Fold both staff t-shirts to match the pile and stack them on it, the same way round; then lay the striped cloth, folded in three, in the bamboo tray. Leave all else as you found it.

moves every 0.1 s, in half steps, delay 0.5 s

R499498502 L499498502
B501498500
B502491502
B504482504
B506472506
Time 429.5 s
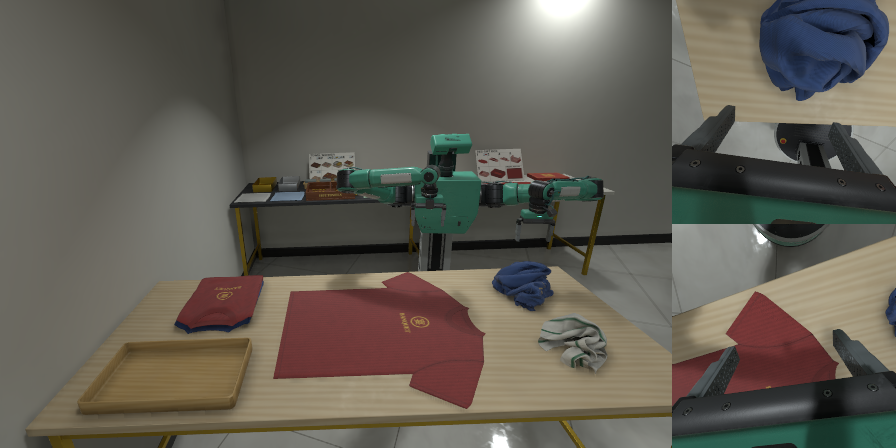C520 R590640605500600500599500487110e508597646 L699657594499600501401499513110e779615640

B508464507
B509456509
B511449510
B513443512
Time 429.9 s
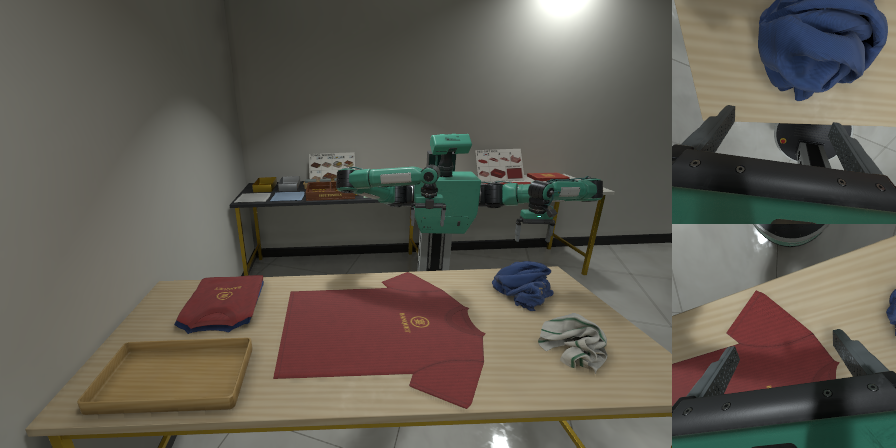C520 R589640605499600500599501488110e507597646 L698657594499600501401499512110e777615640

B514438513
B515433514
B515430514
B516429515
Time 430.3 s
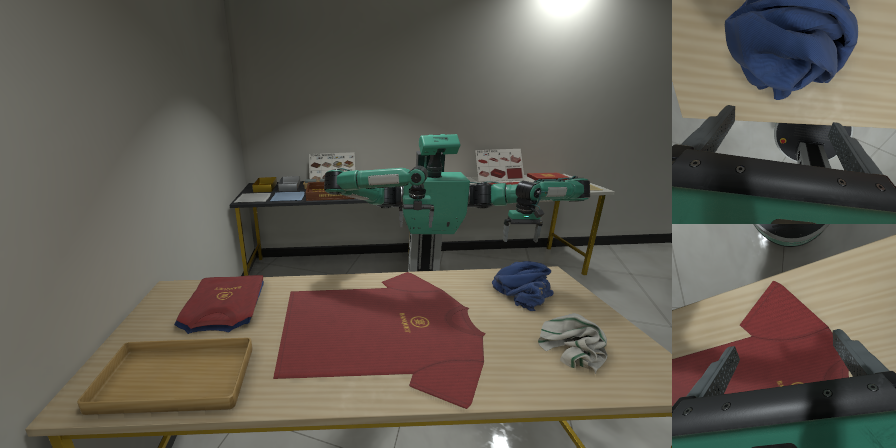C520 R575640602499600500599501490110e494597642 L684657594499600501401499510110e765615641

B516429515
B516430514
B515431514
B514434513
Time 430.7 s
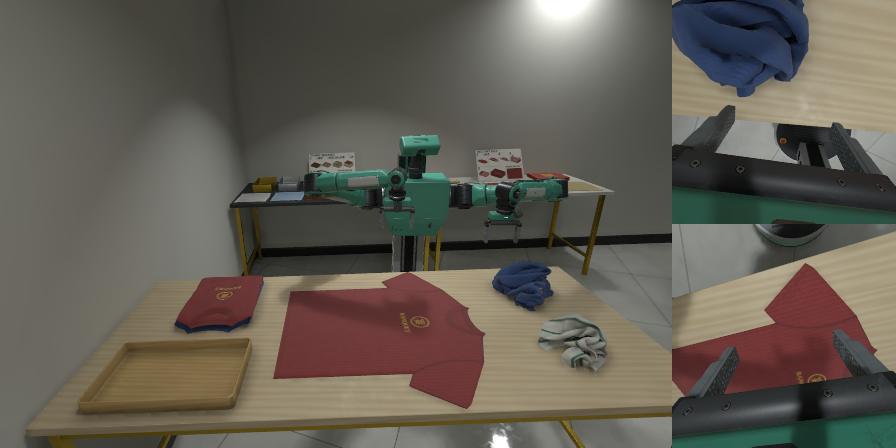C520 R556640598499600500600501493110e471597634 L665657593499600501400499507110e742615643

B513439513
B512445511
B511452510
B509459508
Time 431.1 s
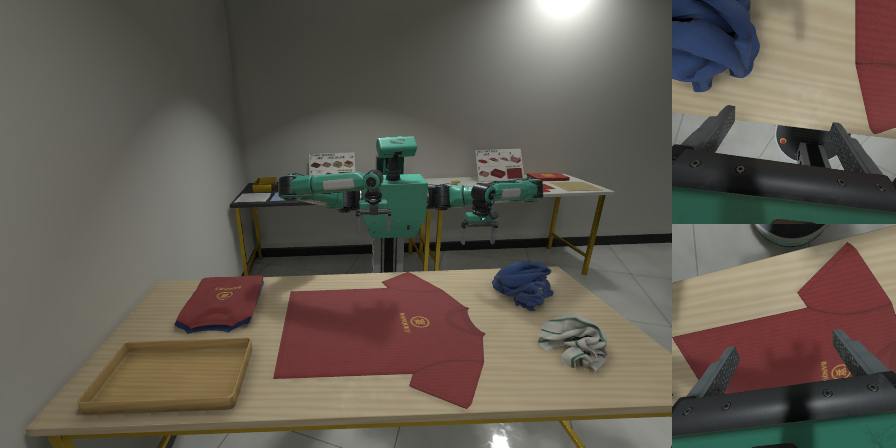C520 R528640591499600500600501498110e445597624 L637657591499600501400499502110e715615645

B507467507
B506476505
B504485503
hold
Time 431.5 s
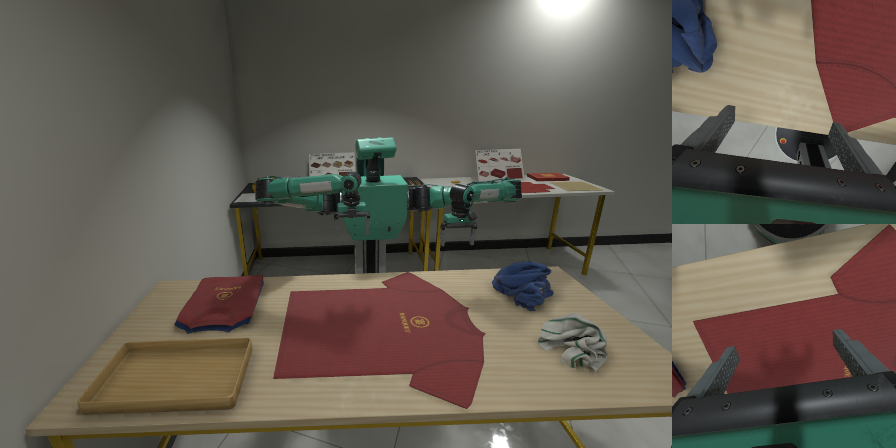C520 R507640585500600500600500502110e423597615 L616657589499600501400499499110e692615645

hold
hold
hold
hold
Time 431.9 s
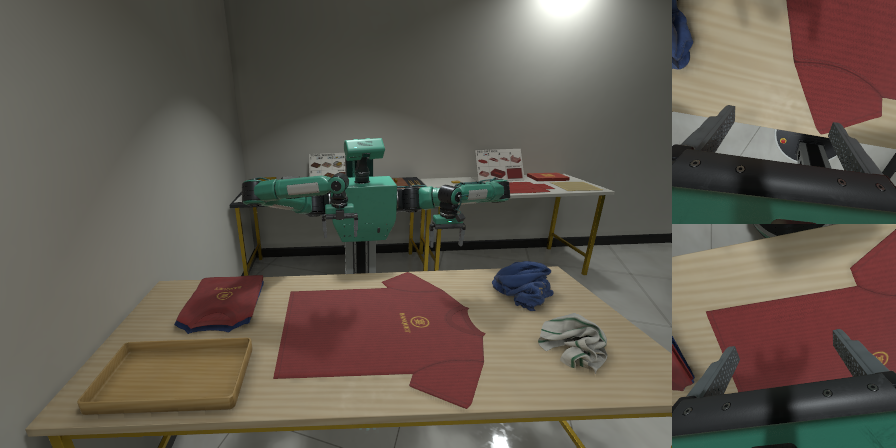C520 R497640581500600500600500503110e410597609 L606657587500600500400500497110e679615645

R489498501
R455488506499500502500
R416476511498500506500
R393470513500500506500e436508553
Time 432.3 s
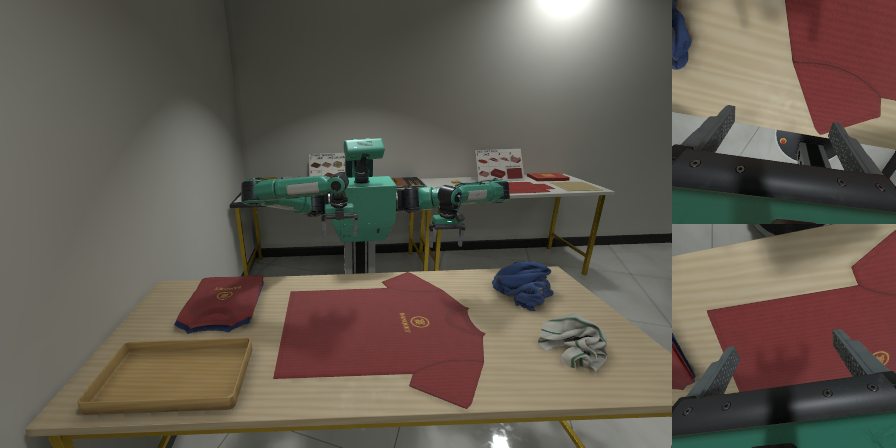C520 R497640581499600500600501503110e409597608 L606657587499600500400499497110e677615645

R391470512500500508500e437508556
R394472511500500508500e441508557
R394472511500500508500e445496566
R394470511500502508500e449486575
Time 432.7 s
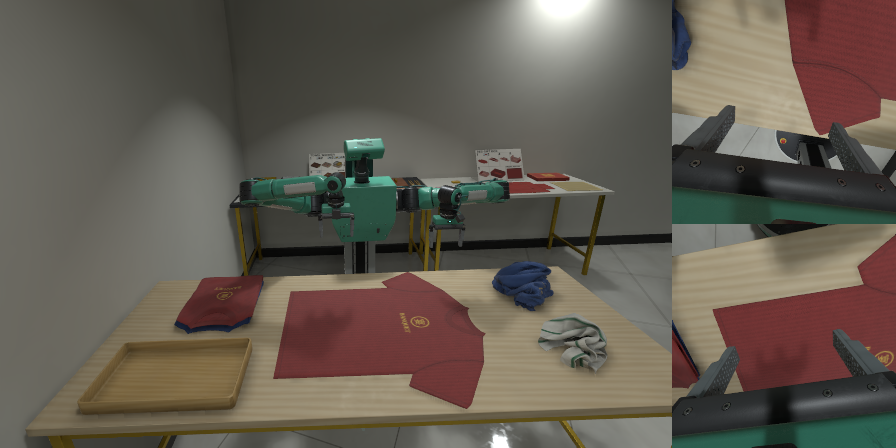C520 R491638581498600500600502503110e407598610 L606657587499600501400499497110e677615645

R393470513500502508500e455478581
R393470513500500508500e461484576
R394470511500500508500e466488574
R394470511500500508500e471490571
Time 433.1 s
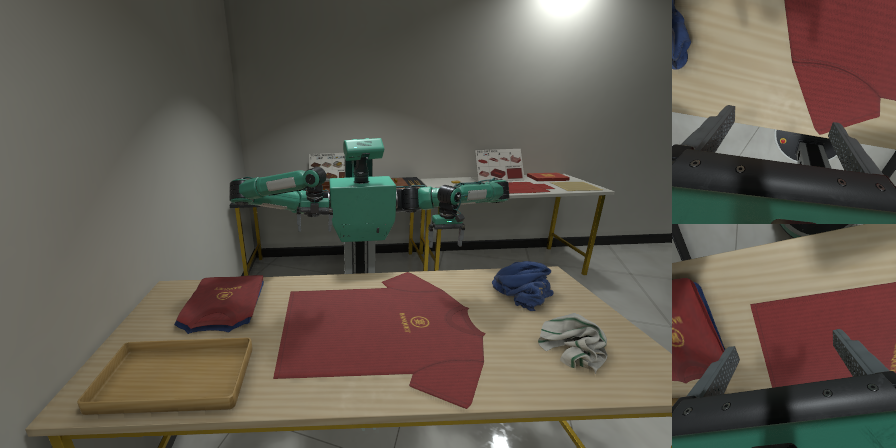C520 R472633583494600500600506504110e393599621 L606657587499600500400499497110e677615645

R394470511500500508500e471504561
R394470511498500508500e474514551
R394472511500500508500e479504554
R394470511499502510500e488486561
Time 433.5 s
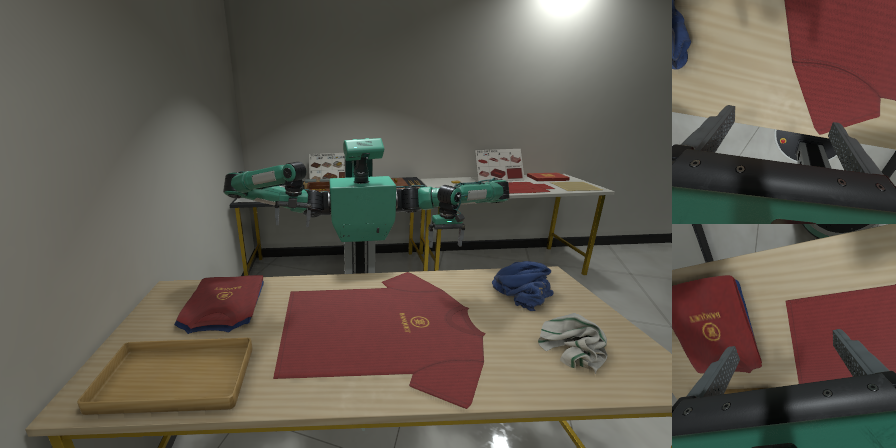C520 R447627585488599500599512503110e383596638 L606657587499600500400499497110e677615645

R395468513499502510500e492478562
R395468513497500510500e495480559
R402472511498500508500e499480549
R436482506e502486530
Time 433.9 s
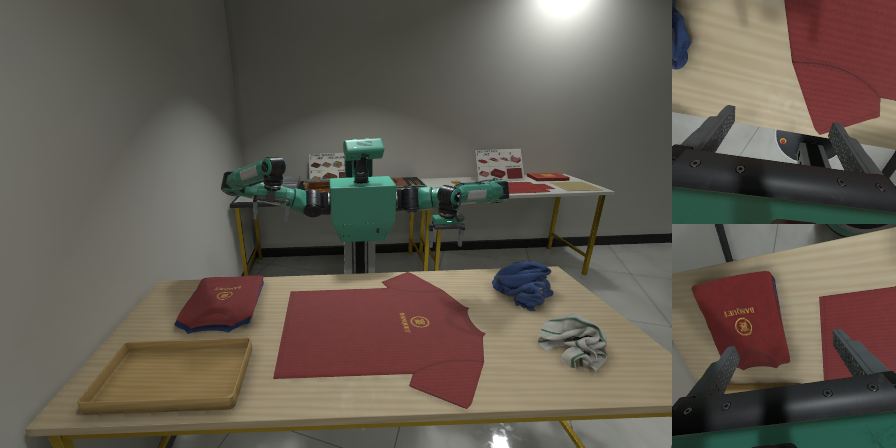C520 R425621587483599500599517503110e376597652 L606657587499600501400499497110e677615645

R477490502e502492507
hold
hold
hold
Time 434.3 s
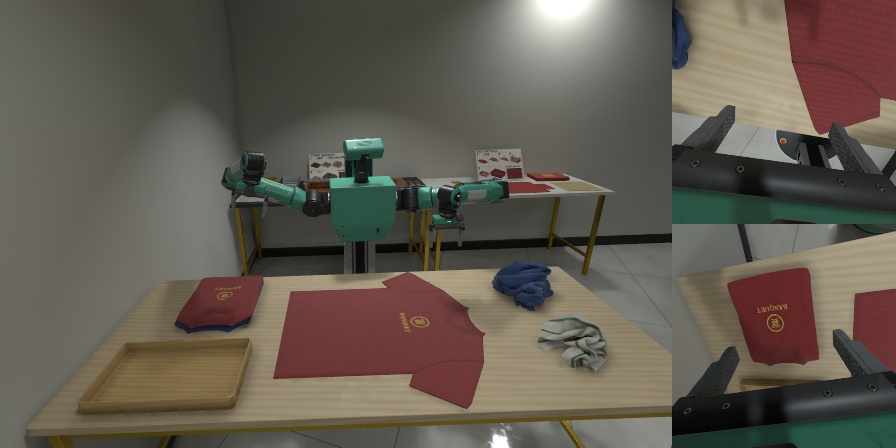C520 R403616589478598499598522503110e374595665 L606657587499600500400499497110e677615645

R499498504499500502500
B504500500
R501498502 B514500499
B529499499
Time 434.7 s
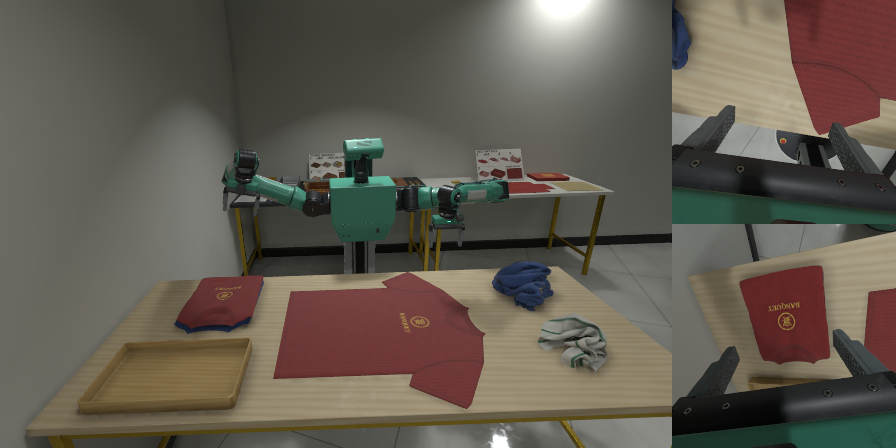C520 R397614589477597499597523502110e373594669 L605657587499600501400499497110e677615645

B542499498
B550499498
B551499497
B546499498
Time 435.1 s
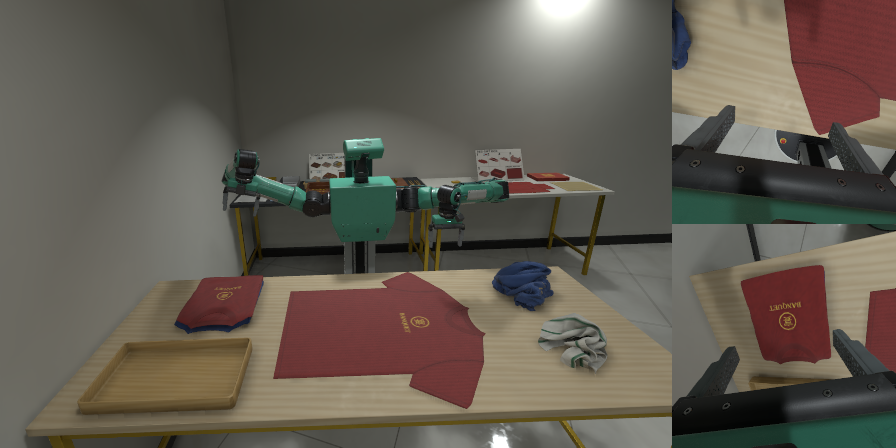C520 R397614589476597499597524502110e373594668 L605657587499600500400499497110e677615644

B534499498
B519500499
hold
hold
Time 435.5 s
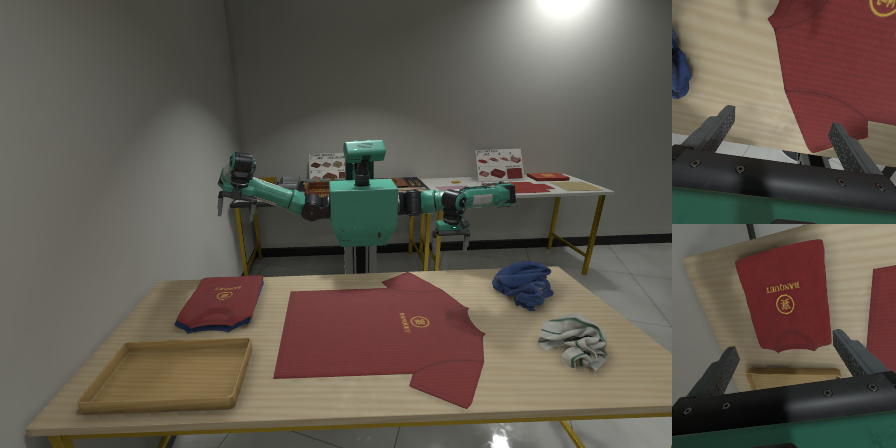C520 R397614571476597500597524502110e374594653 L605657568499600501400499497110e677615628

R501496504500500500500
hold
hold
hold
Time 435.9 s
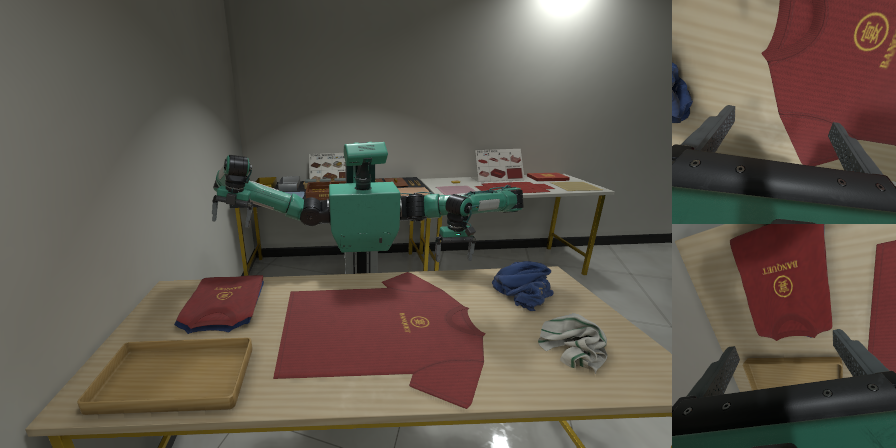C520 R396614559476597500597524501110e373594640 L604657555499600501400499498110e677615613

hold
hold
hold
hold
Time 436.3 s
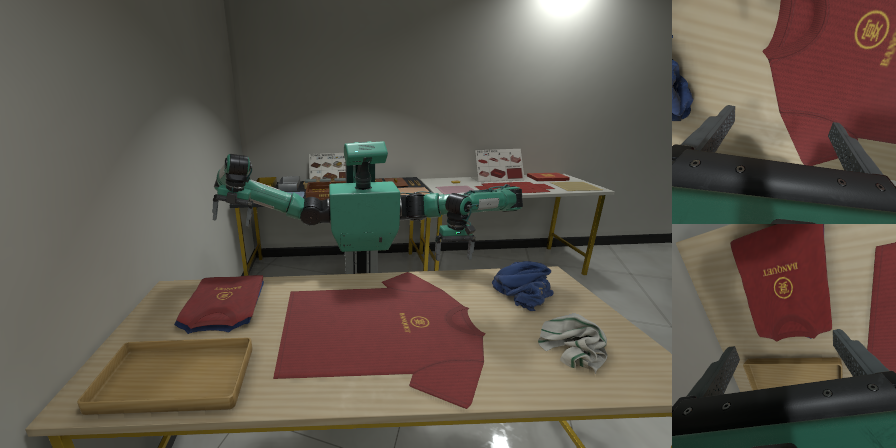C520 R396614561476597500597524501110e373594640 L605657556499600500400499498110e677615613

R518522501499514498460e497510489 L499508502500514500460
R535544499497530497460e492528477 L499516504500530500460
R544556499495538495460e491534471 L499522504500536500460
R544556499495538495471e493532473 L499522504500536500471
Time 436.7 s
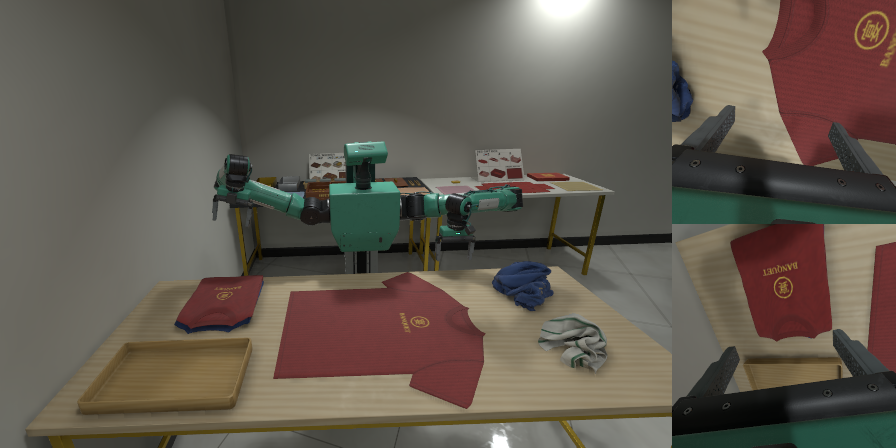C520 R396614560476597500597524501110e373594640 L605657556499600500400499498110e677615613

R546554500495536495500e493532473 L499520504500536500500
R546554500495536495500e495532472 L501520504500536500500
R544554497495538495500e497528474 L501520504500536500500
R544554497495538495500 L499522504500538500500
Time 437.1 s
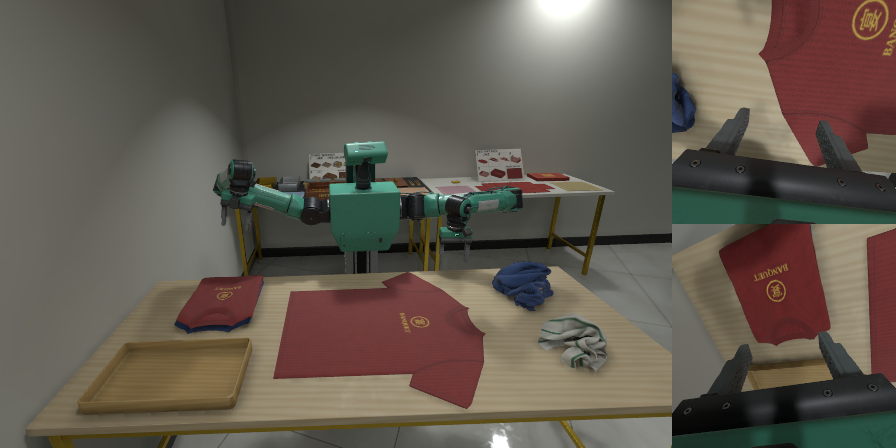C520 R400618560477597501597523491078e373596638 L604659556499600501400499508078e677615612

R544554499495538495500 L499520504500538500500
R546554500495536495500 L499520504500536500500
R546554498495536495500 L499520504498536499500
R544554497495538495500 L499520504498536499500
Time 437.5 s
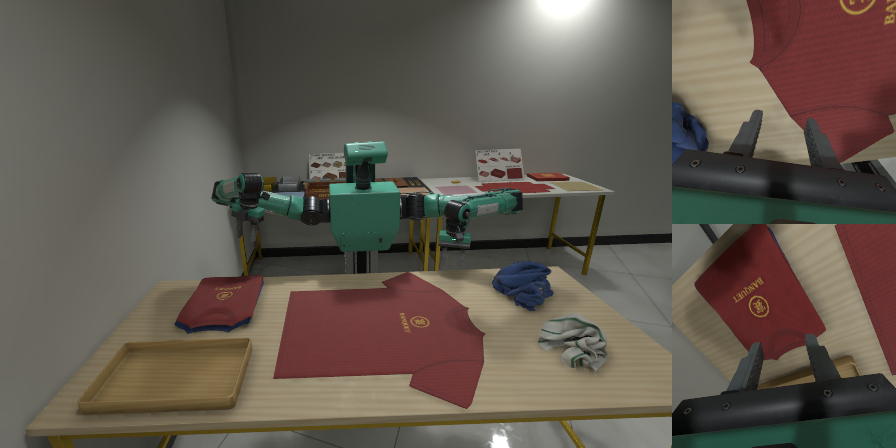C520 R410632559481598503591519462049e371603632 L604664556500600501407499537049e677617612

R544554497495538495500 L499520504500536500500
R544554497495536495500e507494481 L499520504500536500500
R544554497495536495500e508498477 L499522504500536500500
R544554497495538495500e505510474 L499520504500536500500
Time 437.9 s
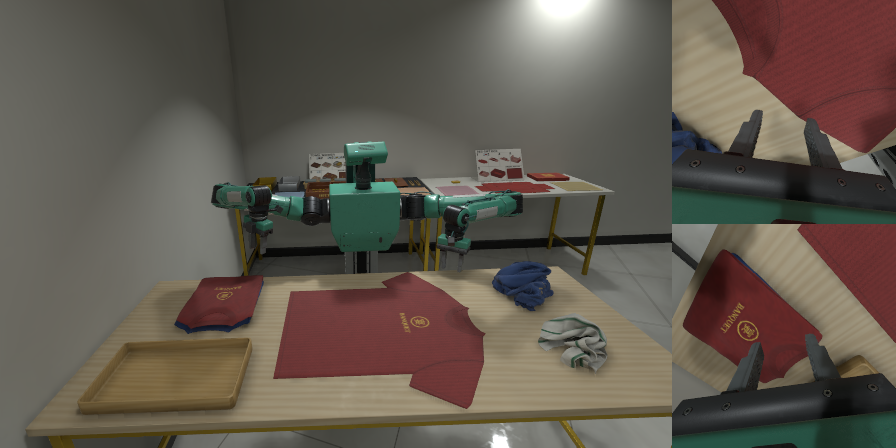C520 R418642559485599505580515441049e371606629 L604668557500600501418499557049e678620612

R544554497495538495500e503516474 L499520504500536500500
R544554497495536495500e503516474 L499520502500536500500
R544554497495536495500e506518471 L499522502500536500500
R544554497495538495500 L499520504500536500500
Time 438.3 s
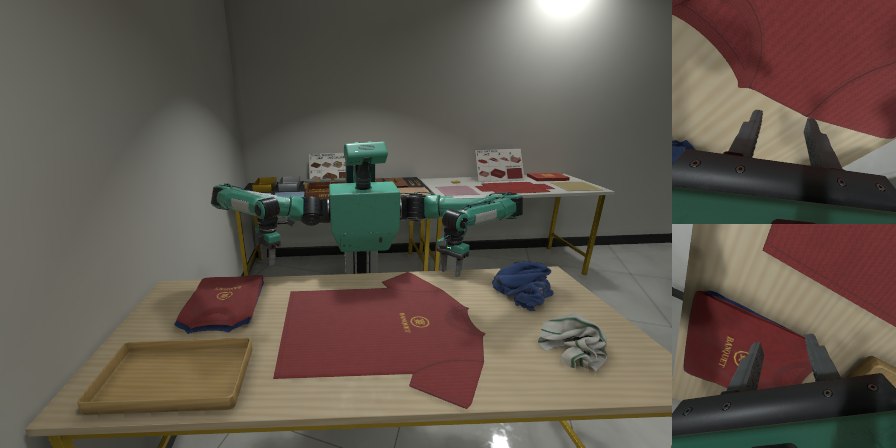C520 R427654558490599505561510422049e372606625 L603672557500600500436500577049e678622612

R542554497495538495500 L499520504500536500500e499500498
R540558496495536495500 L499522504500536500500
R534568497495530497500 L497534503500534500500
R525580499495522497500e506534471 L499550504500530500500
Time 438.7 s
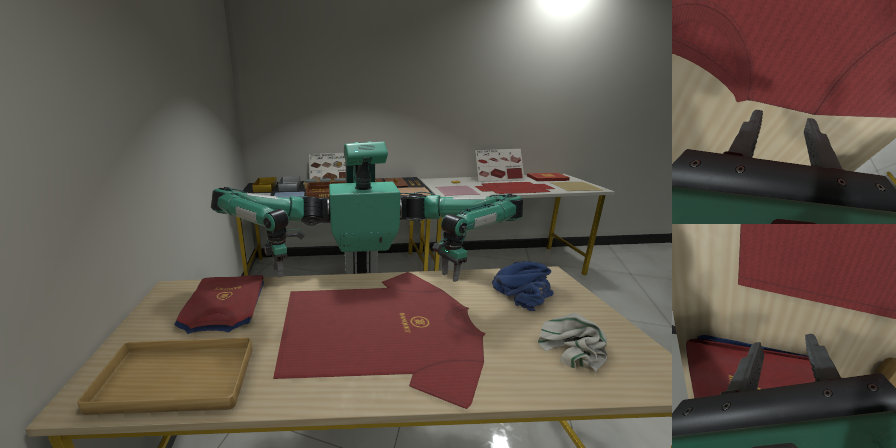C520 R436665557494600504539506408049e373608620 L603677558500600500458500591049e678624612

R515592500497512497500 L499572502500518500500
R506594502 L499582502
R502560501 L499558502
R501522502500500500500 L499522502498500501500
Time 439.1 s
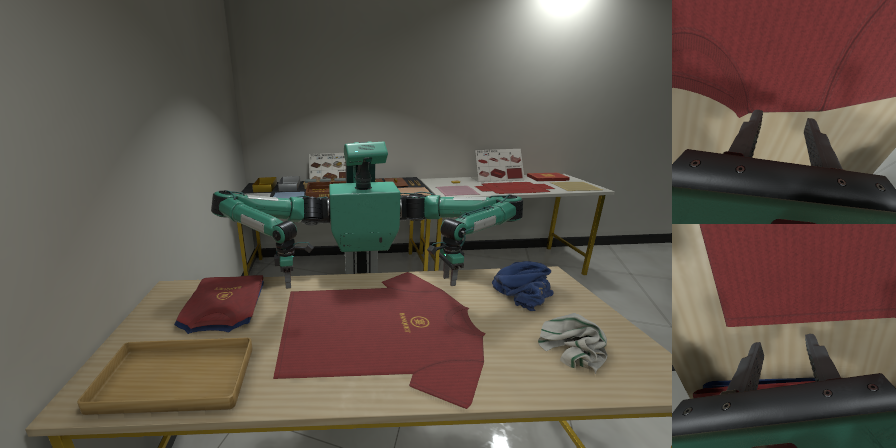C520 R446679556499600501510502401049e375610614 L603682558500600500486500599049e678624612

hold
R499496504
hold
hold
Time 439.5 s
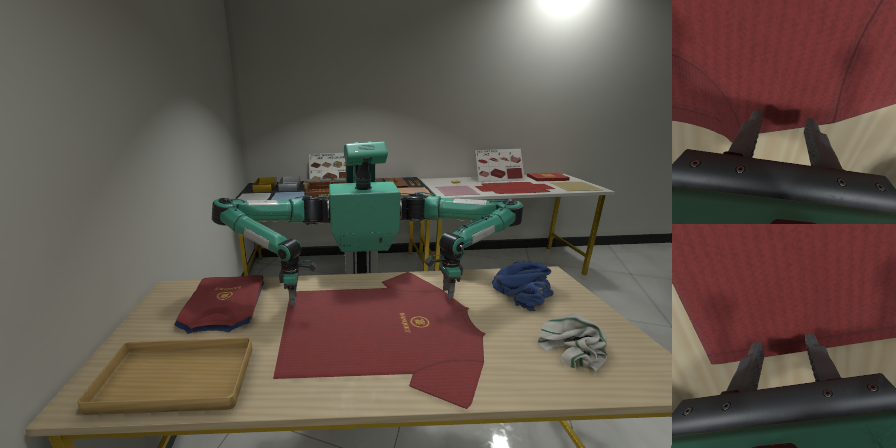C520 R449696556500600500502500400049e376617608 L603696558500600501497499600049e678630611

hold
R499496502 L499496502
hold
hold
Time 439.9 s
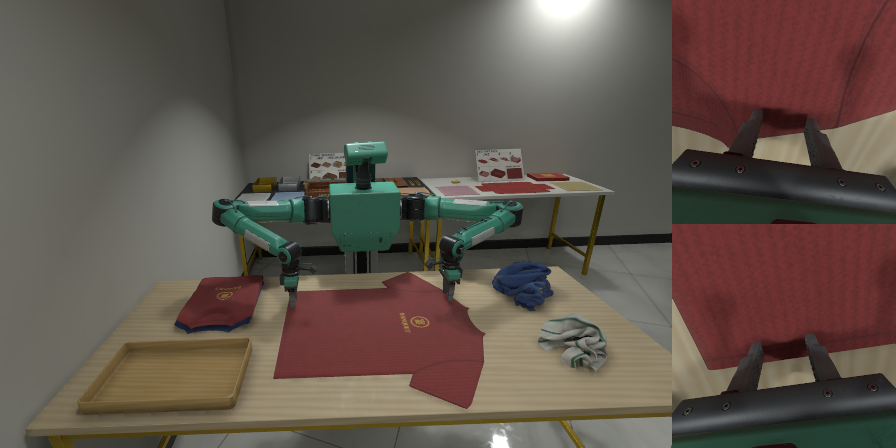C520 R449699556500600500502500400049e376618608 L603699558500600500497500600049e678631611

hold
R499504502 L502506501
R498510501 L504512501
R498514501 L504514501
R498514501 L501512502
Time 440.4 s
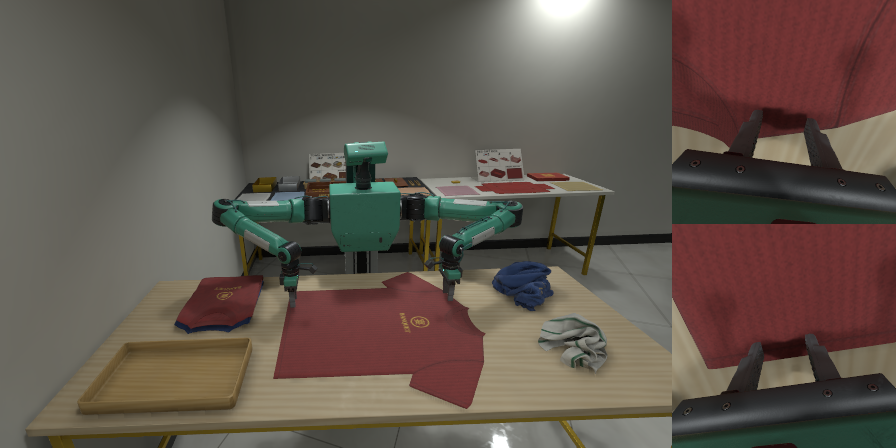C520 R449698556500600500502500400049e376618608 L603698558500600500497500600049e678631611

L501508502
R499502502
hold
hold
L499502502
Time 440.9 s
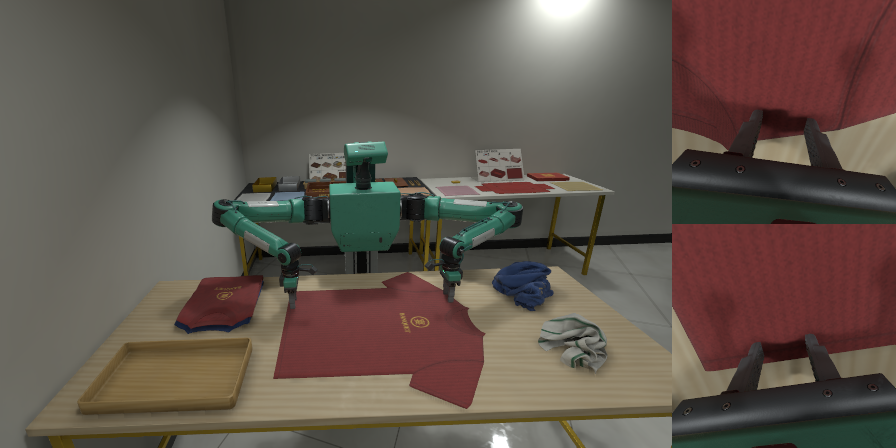C520 R449700556500600500502500400049e376619608 L603700558500600500497500600049e678631611

L499506502
hold
hold
R500500500500500500490 L499504502500500500490
R499500502500500500490 L499504502500500500490
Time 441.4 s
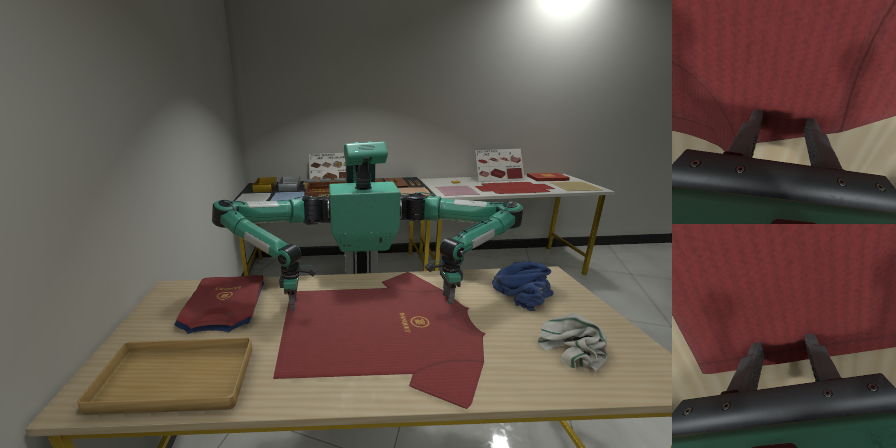C520 R449701556500600500503500400049e376619608 L603702558500600500497500600049e678632611

R499500502500500500490 L499504502500500500490
R499500502500500500490 L499504502500500500490
R499500502500500500490 L501504502501500498490
R499500502500500500490 L501504502501500498490
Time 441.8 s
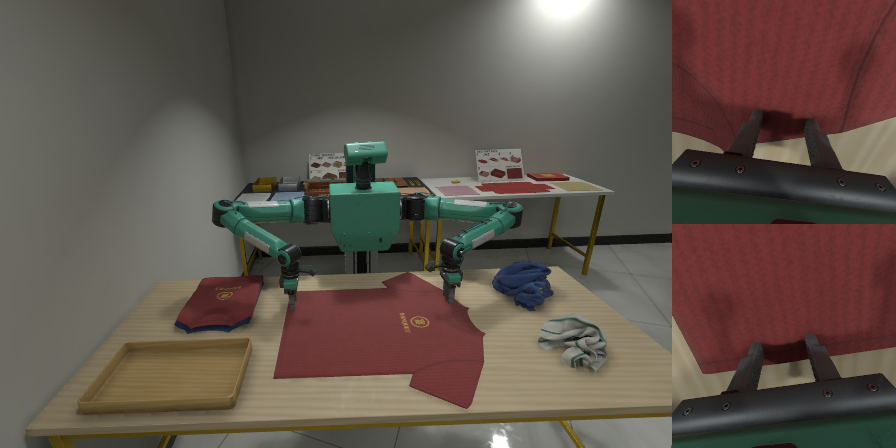C520 R448701556500600500503500400049e376619608 L603702558500600500497500600049e678632611

R500500500500500500490 L501504502500500500490
R500500500500500500490 L501504502500500500490
R499500502500500500491 L501504502500500500494
R499500502500500500495 L499504502500500500494
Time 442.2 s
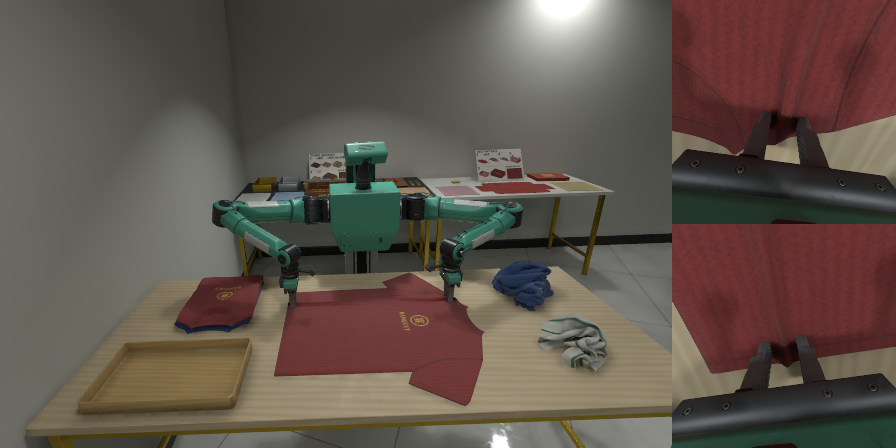C520 R448701556500600500503500400030e376619608 L603702558500600500497500600030e678632611

hold
hold
hold
hold
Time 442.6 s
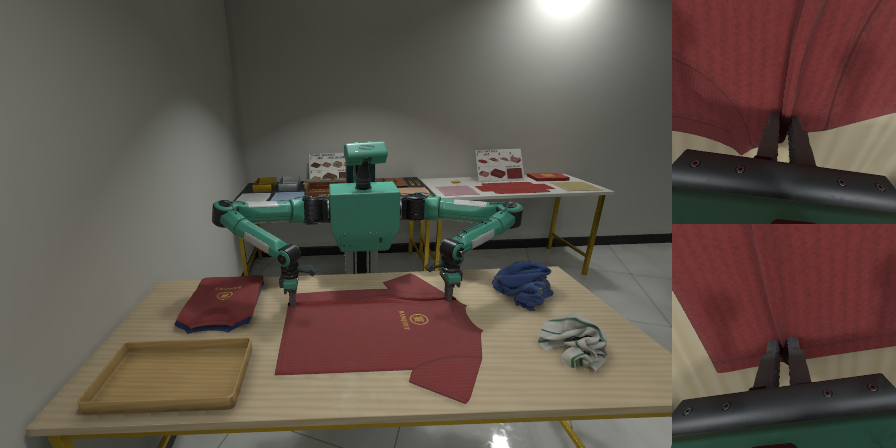C520 R448701556500600500503500400008e376619608 L603702558500600500497500600005e678632611

R501500502499500502490
hold
R499500502500500500500
hold
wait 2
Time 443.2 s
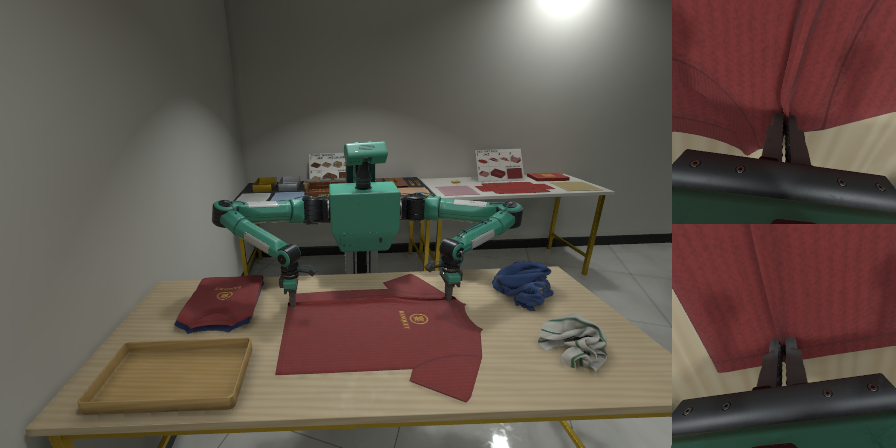C520 R448701556500600500503500400006e376619608 L603702558500600499497501600005e678632611

hold
hold
hold
hold
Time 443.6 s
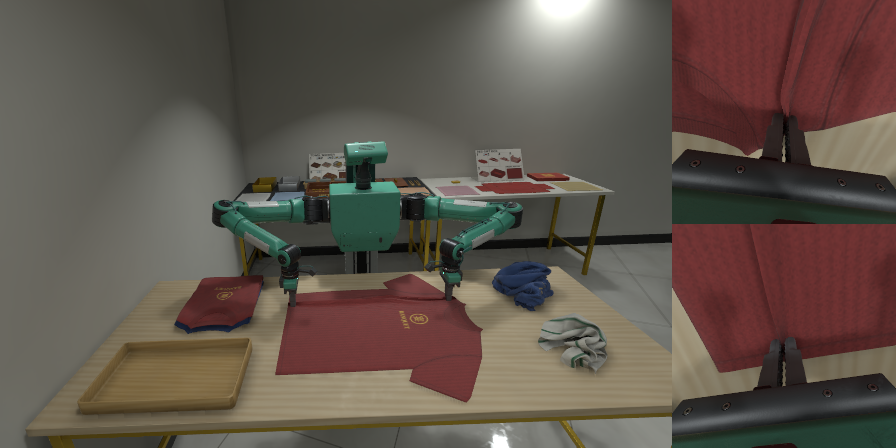C520 R448701556500600500502500400005e376619608 L603702558500600499497501600005e678632611

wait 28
R500476485 L502480486
R500452471 L503454472e493478488
R500436461 L504436464
R500436463e514472485 L503434466
R500436463e514470485 L501436465
R500440461e517472482 L502438461
R499442458e517476482 L501440457
R499444456e520476479 L501442457
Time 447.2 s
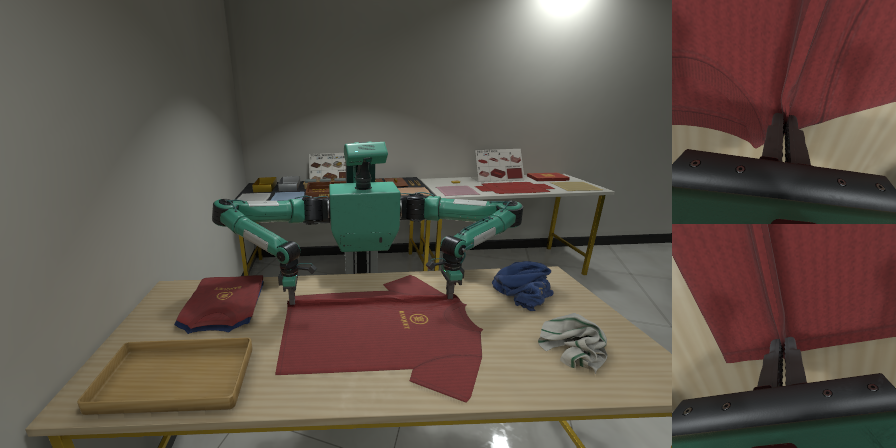C520 R448697553500600500502500400004e377618607 L603698555500600500498500600004e678630610

R502444455 L502444455
R502446453 L502444453
R500446452 L502446453
R500446452 L500446452
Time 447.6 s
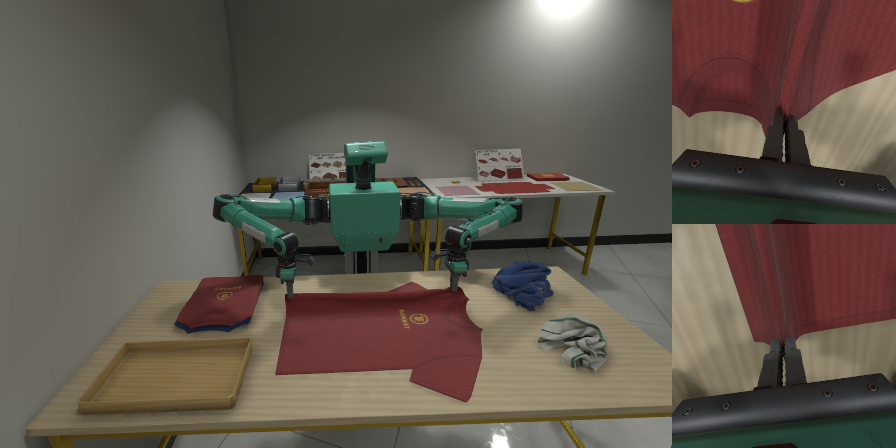C520 R448683543500600500502500400004e379612604 L604683546500600500497500600004e675625607

R500446452 L500446452
R500446452498500499500 L500444452
R500446454e530474475 L502444453e469472469
R500446454 L502444453e468470471
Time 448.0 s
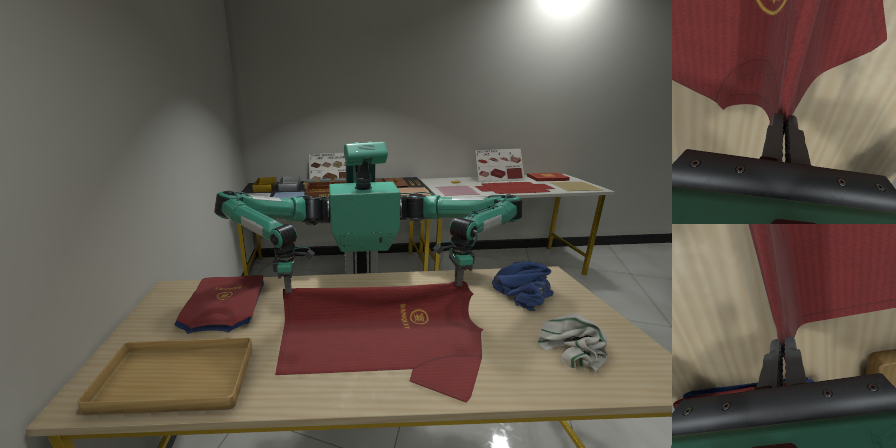C520 R449672533500600501502501400004e383607600 L604672536500600500497500600004e672621601

R502446453 L502446453
R502448453 L502446453
R500446452 L502446453
R500446454 L500444454
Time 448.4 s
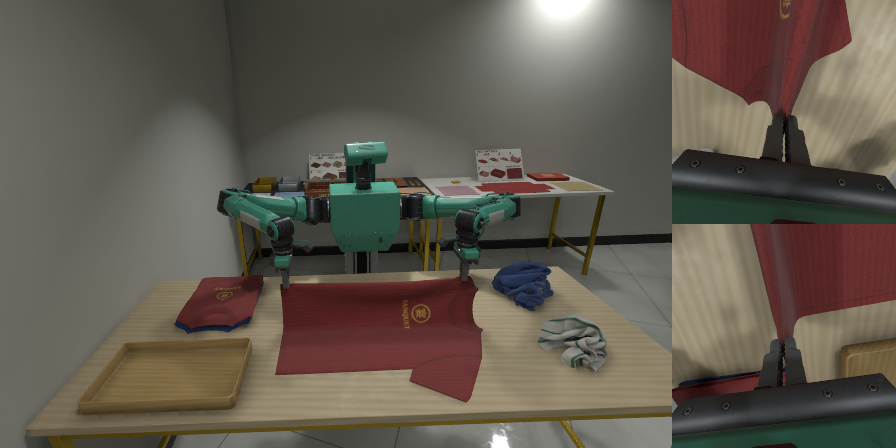C520 R449661523500600500502500400004e388603595 L605661525499600500497500600004e667617595

R500446454 L500444454
R502446453 L500444454
R500446452 L502446453e449470468
R501450457 L501448457
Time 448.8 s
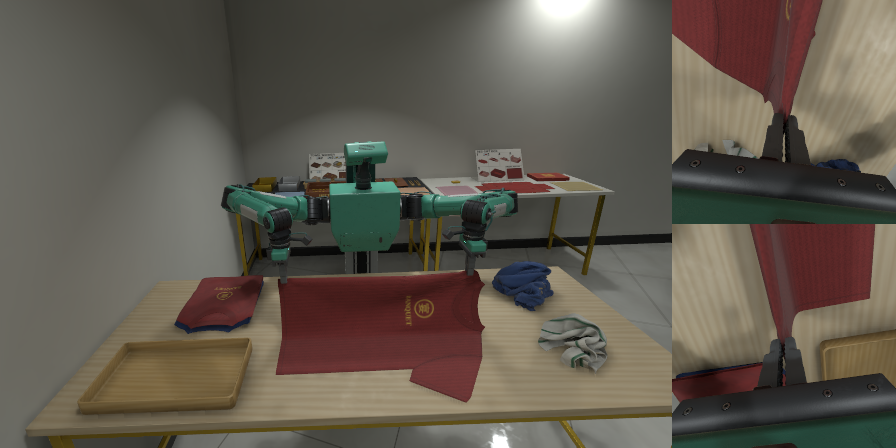C520 R449651514500600500502500400004e395598590 L605651516499600500497500600004e660611590

R500466475e536484481 L501464473
R500486494e517492492
hold
hold
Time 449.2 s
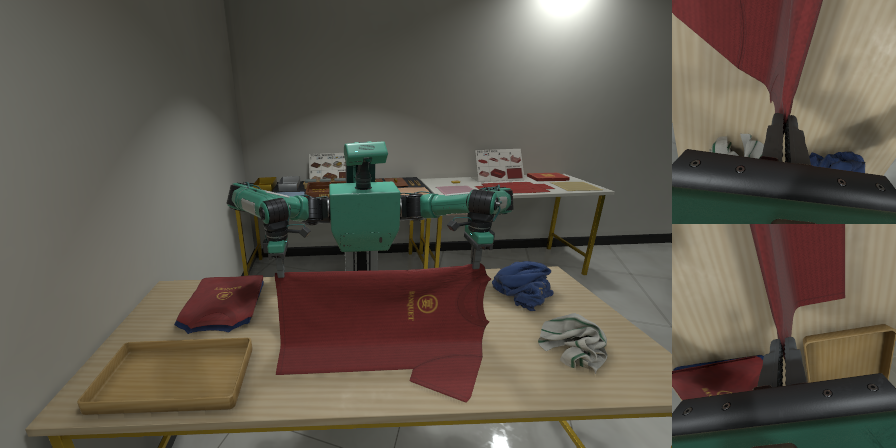C520 R449639502500600500502500400004e403595584 L605639505499600500497500600004e652607584

hold
hold
hold
hold
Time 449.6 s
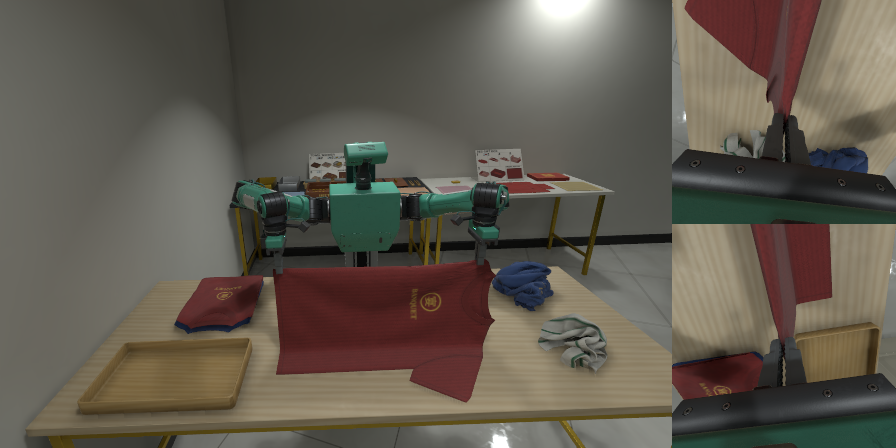C520 R449634497500600500502500400004e409592581 L605634499499600500497500600004e646603580

L501498504
hold
hold
hold
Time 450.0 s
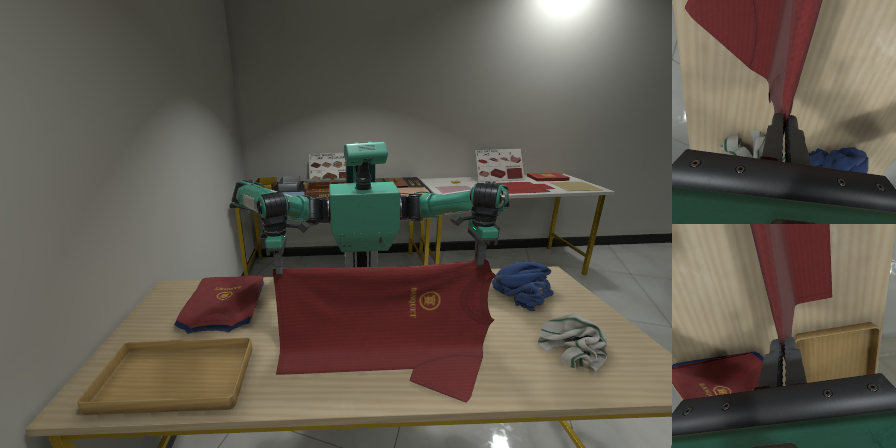C520 R449634497500600500502500400004e409592581 L605634500500600500497500600004e646603580

hold
hold
hold
hold
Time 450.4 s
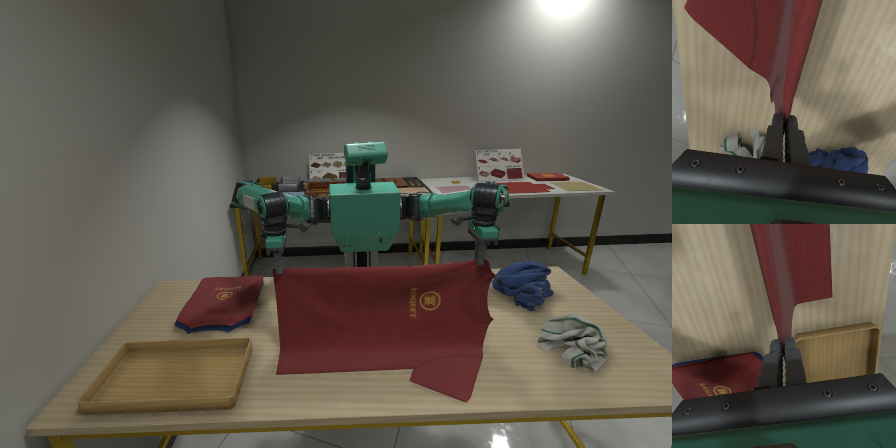C520 R449634497500600500502500400004e409592581 L605634500500600500497500600004e646603580

hold
hold
hold
hold
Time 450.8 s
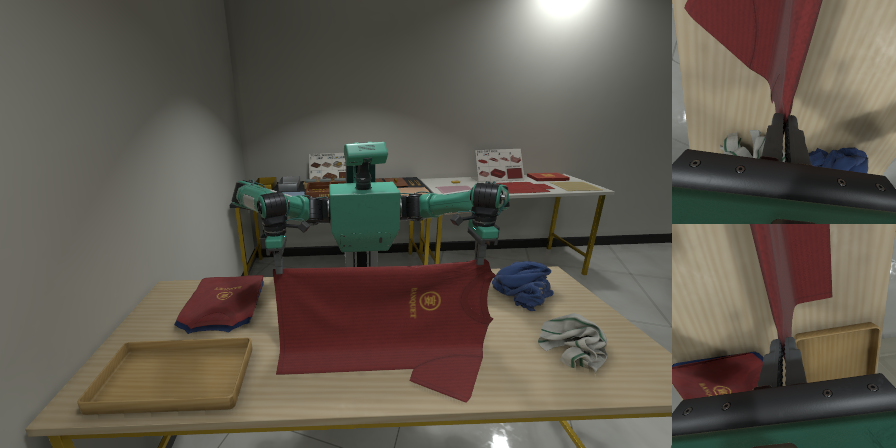C520 R449634497500600500502500400004e409592581 L605634500500600500497500600004e646603580

hold
hold
hold
hold
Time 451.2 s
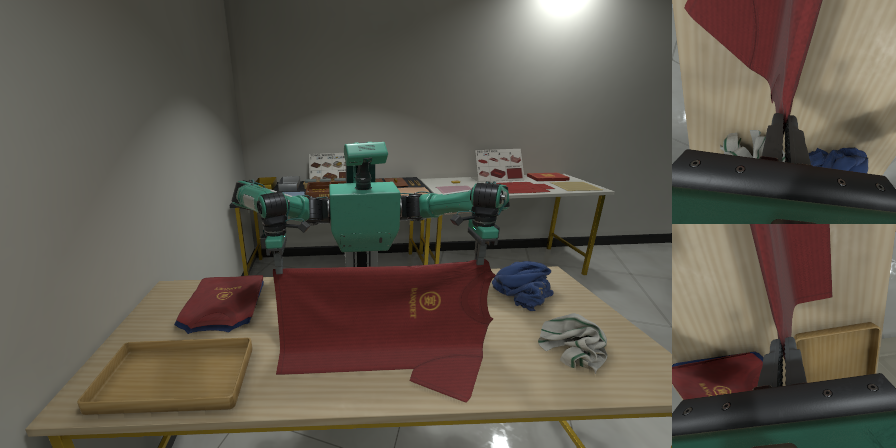C520 R449634497500600500502500400004e409592581 L606634500500600500497500600004e646603580

hold
hold
R499522512 L501522511
R499544520 L501544519
